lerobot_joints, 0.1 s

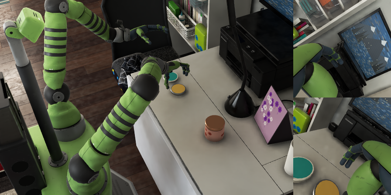R joints -20 47 27 100 75 -47 -81, 638 157 80, 24 5 -97, 95 22 24, 100, tips 15 -17 143, 23 98 144, 6 99 144. L joints 0 12 -31 126 116 61 -63, 617 320 248, 50 -87 1, -86 -50 6, 118, tips 15 27 141, 23 -110 144, 6 -110 144. Torso joints 294. Camera 20 -1214 1414, 23 68 -69, 92 -38 -7
{"right_j1.pos": -20.3, "right_j2.pos": 47.1, "right_j3.pos": 27.1, "right_j4.pos": 100.0, "right_j5.pos": 75.2, "right_j6.pos": -47.1, "right_j7.pos": -81.3, "right_grip.pos": 85, "right_thumb_x.pos": 14.6, "right_thumb_y.pos": -16.8, "right_thumb_z.pos": 142.6, "right_index_x.pos": 23.3, "right_index_y.pos": 98.3, "right_index_z.pos": 144.1, "right_middle_x.pos": 6.2, "right_middle_y.pos": 98.8, "right_middle_z.pos": 143.8, "left_j1.pos": -0.4, "left_j2.pos": 11.6, "left_j3.pos": -31.0, "left_j4.pos": 125.8, "left_j5.pos": 116.1, "left_j6.pos": 60.8, "left_j7.pos": -62.9, "left_grip.pos": 100, "left_thumb_x.pos": 15.1, "left_thumb_y.pos": 27.5, "left_thumb_z.pos": 140.9, "left_index_x.pos": 23.2, "left_index_y.pos": -110.2, "left_index_z.pos": 143.8, "left_middle_x.pos": 6.1, "left_middle_y.pos": -110.3, "left_middle_z.pos": 143.7, "t1.pos": 294.3}

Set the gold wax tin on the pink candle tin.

{"right_j1.pos": -19.1, "right_j2.pos": 48.8, "right_j3.pos": 28.3, "right_j4.pos": 97.5, "right_j5.pos": 78.8, "right_j6.pos": -46.8, "right_j7.pos": -85.6, "right_grip.pos": 86, "right_thumb_x.pos": 14.7, "right_thumb_y.pos": -17.5, "right_thumb_z.pos": 143.1, "right_index_x.pos": 23.2, "right_index_y.pos": 98.3, "right_index_z.pos": 144.0, "right_middle_x.pos": 6.2, "right_middle_y.pos": 98.9, "right_middle_z.pos": 143.7, "left_j1.pos": -0.4, "left_j2.pos": 11.6, "left_j3.pos": -31.0, "left_j4.pos": 125.7, "left_j5.pos": 116.1, "left_j6.pos": 60.8, "left_j7.pos": -62.8, "left_grip.pos": 100, "left_thumb_x.pos": 15.1, "left_thumb_y.pos": 27.5, "left_thumb_z.pos": 140.9, "left_index_x.pos": 23.2, "left_index_y.pos": -110.2, "left_index_z.pos": 143.8, "left_middle_x.pos": 6.1, "left_middle_y.pos": -110.3, "left_middle_z.pos": 143.7, "t1.pos": 293.7}
